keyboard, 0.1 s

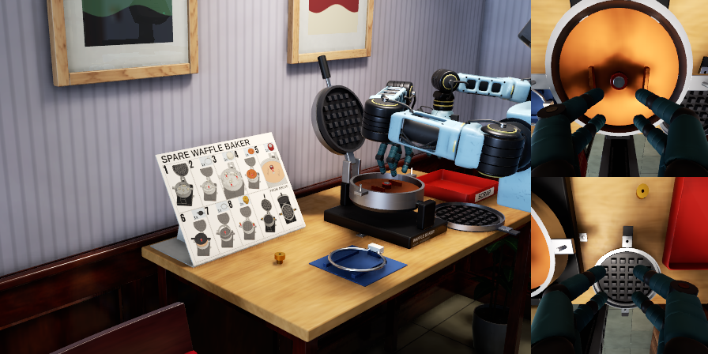R 543 463 1892, 0 100 -1, 71 1 70, 31, tips 18 -23 131, 19 24 131, -19 23 131, -19 -23 131. L 377 481 1753, 0 100 0, 71 0 70, 36, tips 18 26 131, 19 -26 131, -19 -25 131, -19 26 131. Base. Camera 664, 0 28 96, 100 -1 0

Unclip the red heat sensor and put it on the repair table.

R> z46 thumb 0 -12 0 index 0 11 0 middle 0 12 0 ring 0 -12 -1 L> f9 x5 thumb 1 5 1 index 0 -7 2 middle 0 -7 1 ring 0 7 1
